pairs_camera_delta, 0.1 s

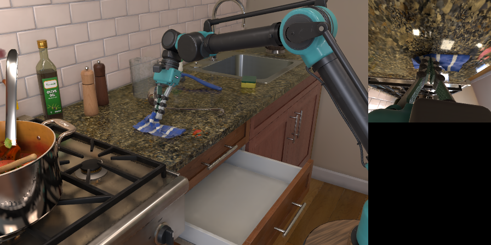R -91 -30 1251, -24 97 0, 78 19 -60, 2. Camera 1414, 0 -92 -39

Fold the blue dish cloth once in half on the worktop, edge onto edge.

position x=-6 y=-5 z=-6 rotation rx=+3.0 ry=+7.2 rz=-1.7 grip=-1
